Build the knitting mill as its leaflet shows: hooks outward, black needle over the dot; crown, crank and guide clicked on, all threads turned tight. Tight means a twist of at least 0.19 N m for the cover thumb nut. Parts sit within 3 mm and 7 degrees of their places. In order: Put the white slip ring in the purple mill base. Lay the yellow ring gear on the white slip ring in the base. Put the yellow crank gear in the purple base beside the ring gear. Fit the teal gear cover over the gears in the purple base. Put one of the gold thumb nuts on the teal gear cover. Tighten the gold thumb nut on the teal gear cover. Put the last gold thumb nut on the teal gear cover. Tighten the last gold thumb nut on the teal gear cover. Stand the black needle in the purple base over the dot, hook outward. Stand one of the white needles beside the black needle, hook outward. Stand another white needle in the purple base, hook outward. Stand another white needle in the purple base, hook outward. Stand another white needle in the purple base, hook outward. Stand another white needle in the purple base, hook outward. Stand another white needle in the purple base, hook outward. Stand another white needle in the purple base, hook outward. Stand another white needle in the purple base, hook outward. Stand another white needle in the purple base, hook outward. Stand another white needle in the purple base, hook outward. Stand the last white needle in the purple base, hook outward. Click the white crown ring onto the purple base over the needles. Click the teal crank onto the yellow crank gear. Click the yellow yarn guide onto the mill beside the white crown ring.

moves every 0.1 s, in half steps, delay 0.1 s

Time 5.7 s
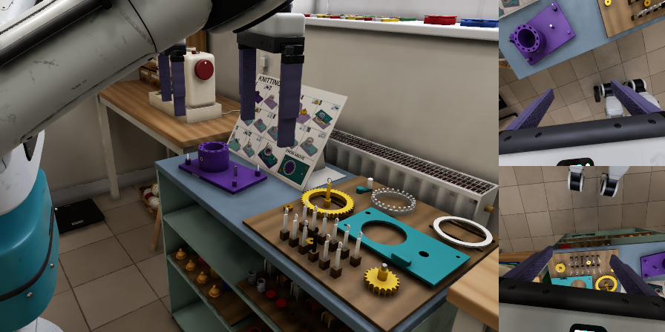C524 R504549393500600500461500592128e493493319 L453561468500600500538500408128e379487480

hold
B500500502
B500500507
B500500513
B500500520
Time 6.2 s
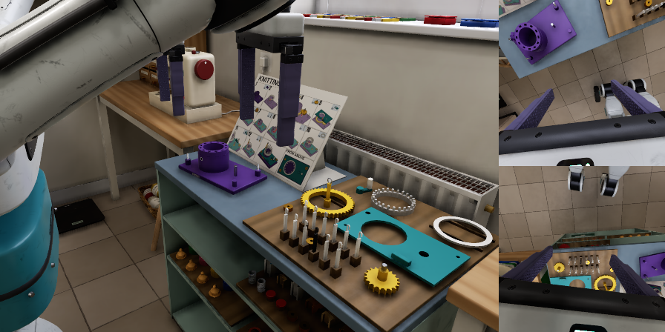C524 R503549394500600500460500592128e493493320 L452560469500600500540500408128e378487479

B500500527
L498500500 B500500533
R498500502 B500500539
B500500545
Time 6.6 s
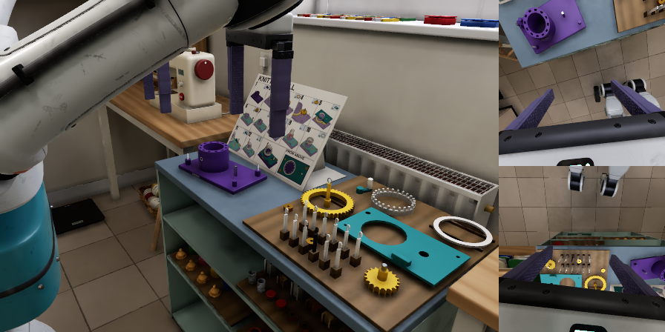C524 R499549404500600500452500588128e496493328 L441561474500600500548500412128e368487478

B500500551
B500500556
L498500500 B500500560
B500500564
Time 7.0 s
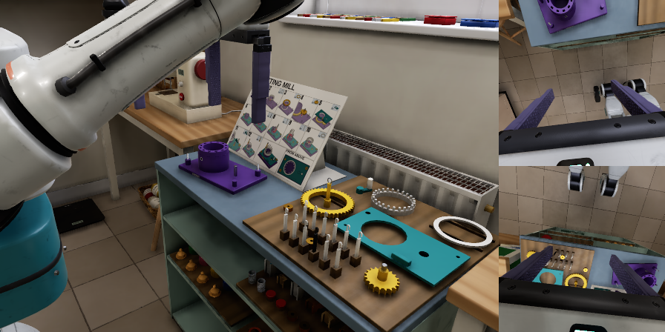C524 R490549421500600500438500579128e499493345 L421561480500600500562500421128e349488473

B500500569
B500500572
B500500575
B500500578
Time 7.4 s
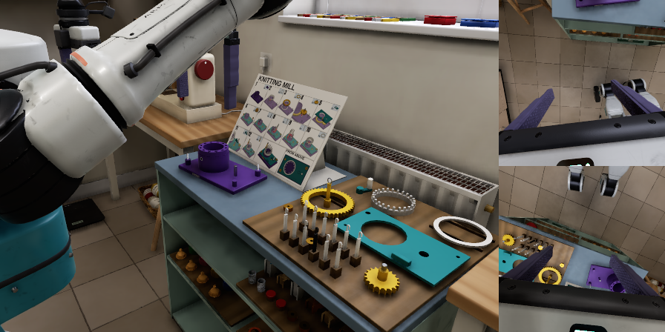C524 R473549441500600500423500564128e498493368 L393561484500600500577500436128e325488461

B500500580
R498500500 L498500500 B500500581
B500500582
B500500582
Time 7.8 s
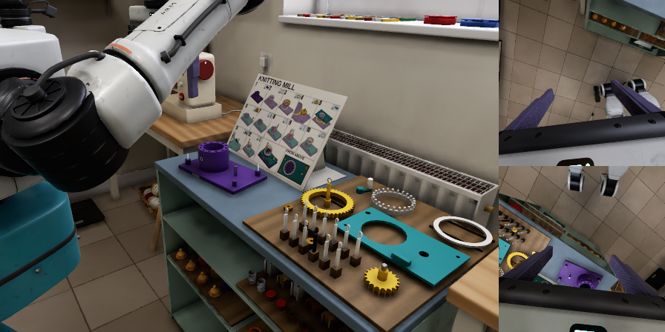C524 R449549458500600500409500542128e492493393 L361561480500600500590500457128e301488441

B500500582
B500500581
B500500580
B500500578
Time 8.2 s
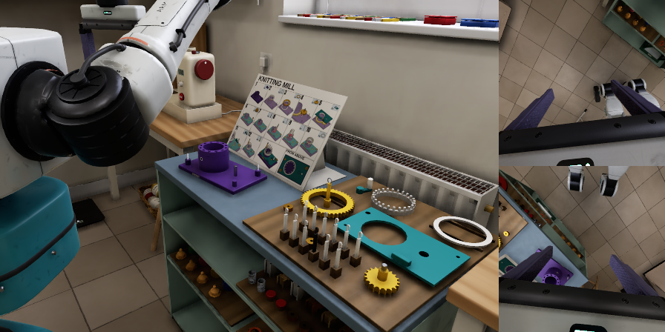C524 R422549469500600500402500518128e479493417 L331561468500600500598500482128e283488415

B500500576
B500500573
B500500570
B500500566
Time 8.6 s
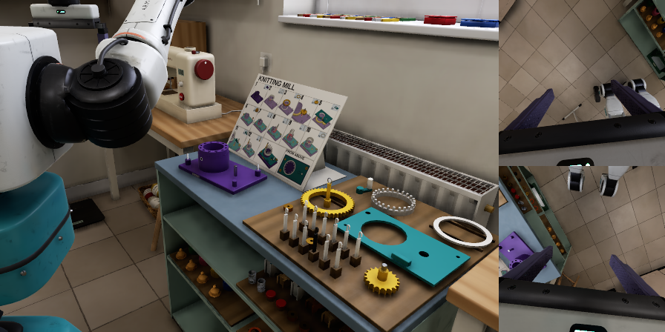C524 R394549473500600500400500495128e462493436 L306561450500600500600500505128e272488388

B500500561
L502500502 B500500556
R502500502 B500500552
B500500546
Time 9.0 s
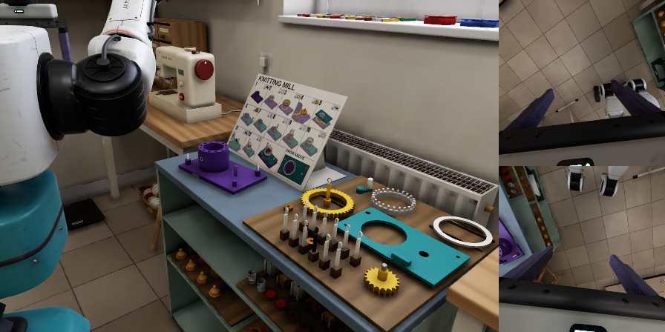C524 R373549471500600500403500476128e445493448 L291561433500600500597500523128e268488364

B500500540
B500500535
B500500529
B500500522
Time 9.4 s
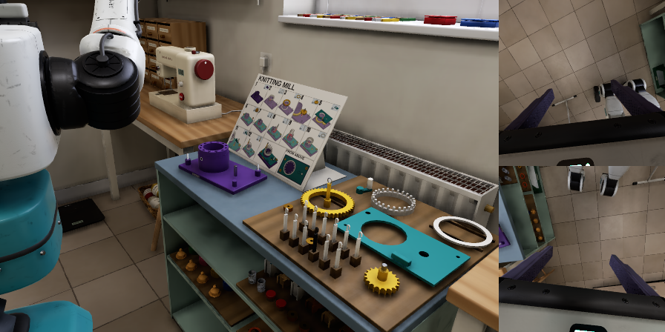C524 R359549468500600500406500465128e433493454 L282561420500600500594500535128e268488348

B500500515
R502500502 L500500502 B500500508
B501500501
B504500493
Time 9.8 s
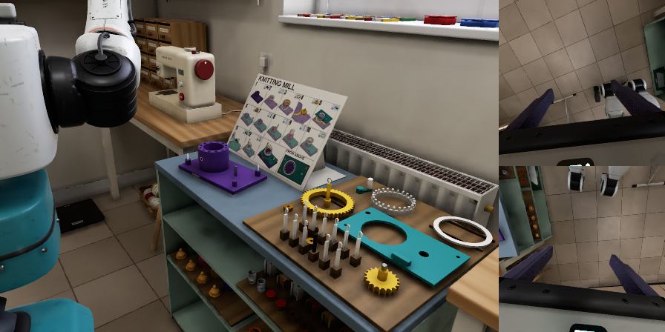C524 R355549467500600500408500461128e428493456 L279561416500600500592500539128e268488342

R500500500 B509500484
L500500502 B514500475
B519499467
L502500502 B524499459
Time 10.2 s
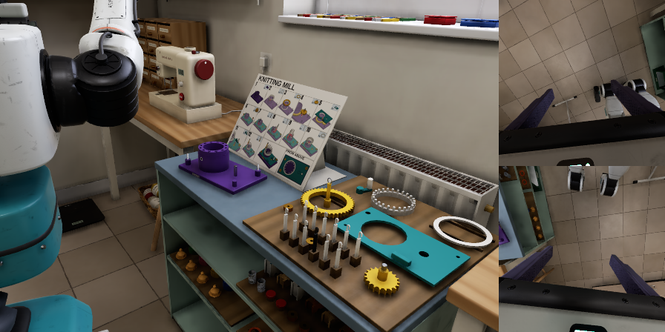C524 R360549473500600500406500467128e432493458 L281560427500600500594500533128e267487351

R502500502 B528499451
L501502504 B532499443
B536498437
R502502502 B539497432
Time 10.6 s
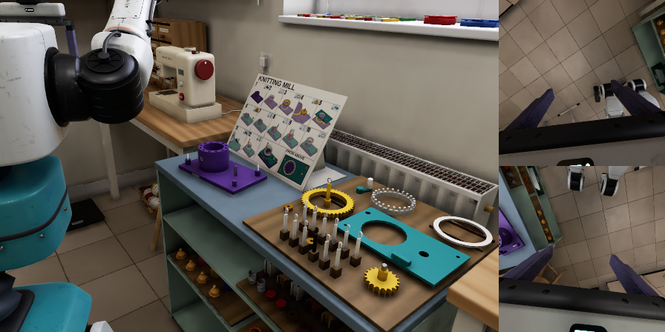C524 R375549489500600500402500482128e443493462 L290561457500600500598500518128e264487382

B541497428
B542497425
B544497423
L502498500 B545497421
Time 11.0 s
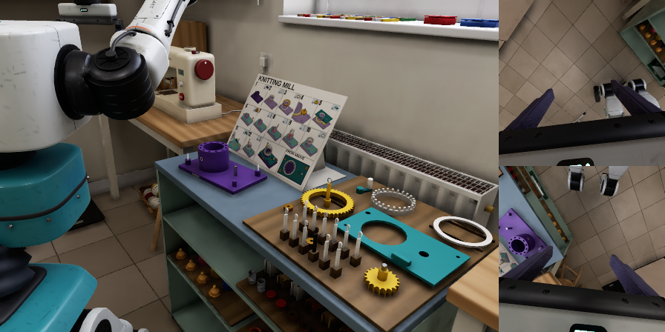C524 R401549508500600500400500505128e460493466 L311561495500600500600500495128e268487427

B545497420
B544496421
B543496423
L500500500 B542497427
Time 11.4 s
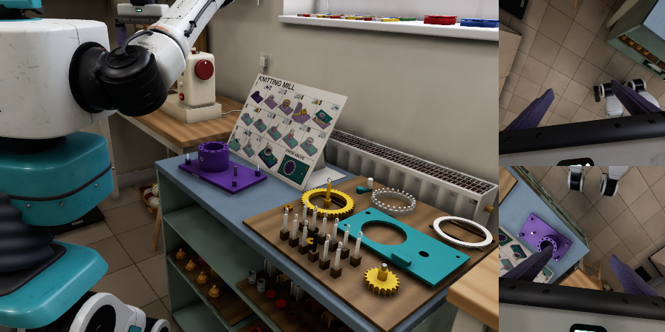C524 R433549520500600500404500529128e480493465 L342561530500600500596500471128e284487475

B540498431
B537498435
B533498440
B529498447
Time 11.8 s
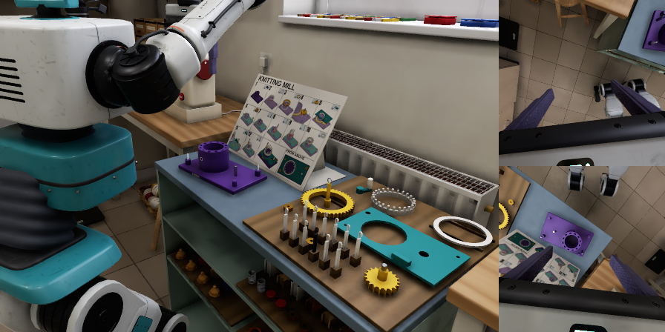C524 R461549525500600500413500549128e497493461 L375561553500600500587500451128e307487513

B525499455
L498500498 B521500463
R498498500 B516500472
B511500480
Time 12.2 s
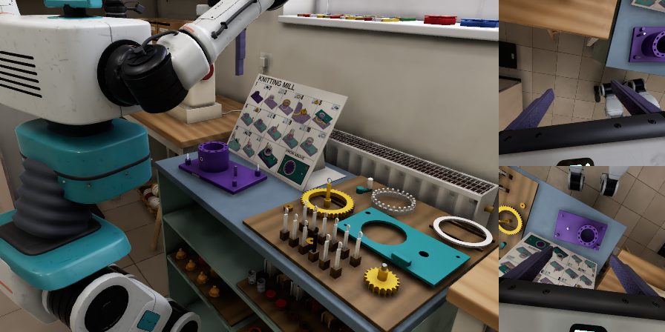C524 R480549524500600500420500560128e507493456 L398561564500600500580500440128e327487534

R496500499 L498498498 B506500489
R496500501
L496500501
hold
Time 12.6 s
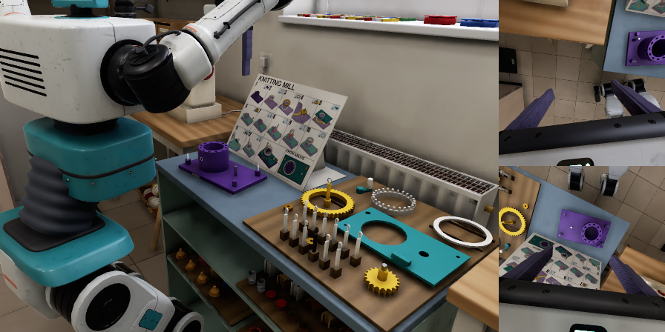C524 R483549524500600500422500562128e509493454 L403560566500600500578500438128e332487540

hold
hold
R540520469498532502500
R578540441497562507500
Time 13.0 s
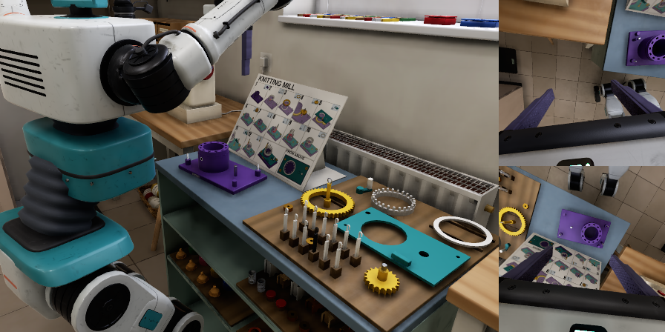C524 R484550523500600500423500564128e509493455 L402561566500600500578500438128e332487540

R594548429497572509500
R592548429497574507500e557520414
R590548431497574507500e547518414
R591546433497572507500
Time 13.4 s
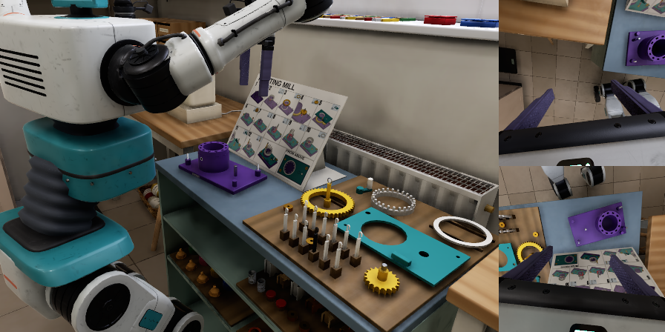C524 R504561508494600500470499595128e523498437 L402561566500600500578500438128e332488540

R591548433497572507500
R591548433499572506500
R591546435501572506500
R593546437501572506500e514530419
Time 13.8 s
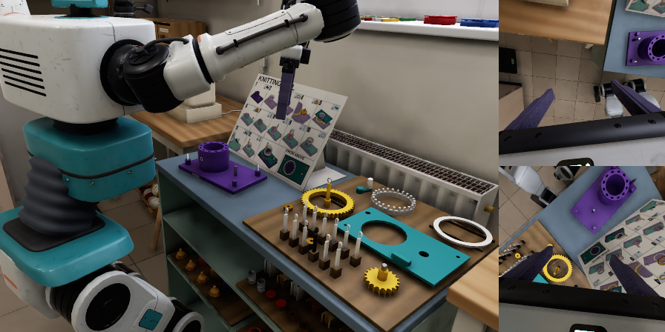C524 R524571493489599504526499597128e531505418 L402561566500600500578500438128e332487540

R596548440501572506500e509532426
R599546444503572506500e506536432
R601548446505572505500e500532437
R603548447507572503500
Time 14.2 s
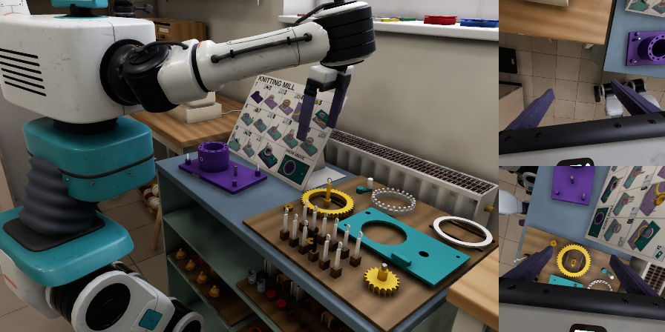C524 R546582480488599512574500568128e533513401 L402561566500600500578500438128e332487540

R603546447506572501500
R603546445506572499500
R603548445506572499500
R605548445506572499500
